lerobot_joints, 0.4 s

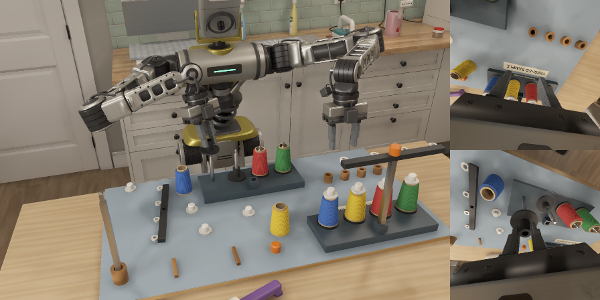R joints 81 42 -66 137 83 -99 61, 330 -102 1064, 25 15 -96, -50 86 0, 22. L joints 115 53 -109 100 -79 85 -135, 471 261 1074, 10 0 -99, 0 100 0, 56. Torso joints 450. Base. Camera 1401 -266 1652, -85 17 -50, 22 98 -4
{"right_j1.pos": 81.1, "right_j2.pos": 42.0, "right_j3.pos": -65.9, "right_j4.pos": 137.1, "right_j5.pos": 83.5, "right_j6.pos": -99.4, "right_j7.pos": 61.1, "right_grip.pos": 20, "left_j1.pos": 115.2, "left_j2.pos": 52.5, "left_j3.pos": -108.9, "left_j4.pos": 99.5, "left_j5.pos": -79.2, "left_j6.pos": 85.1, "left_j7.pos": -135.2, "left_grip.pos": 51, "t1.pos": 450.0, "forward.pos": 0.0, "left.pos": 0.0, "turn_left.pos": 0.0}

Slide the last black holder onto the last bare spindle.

{"right_j1.pos": 78.2, "right_j2.pos": 41.9, "right_j3.pos": -68.5, "right_j4.pos": 138.6, "right_j5.pos": 78.9, "right_j6.pos": -97.9, "right_j7.pos": 62.2, "right_grip.pos": 13, "left_j1.pos": 115.2, "left_j2.pos": 52.5, "left_j3.pos": -108.9, "left_j4.pos": 99.5, "left_j5.pos": -79.2, "left_j6.pos": 85.0, "left_j7.pos": -135.2, "left_grip.pos": 51, "t1.pos": 450.0, "forward.pos": 0.0, "left.pos": 0.0, "turn_left.pos": 0.0}
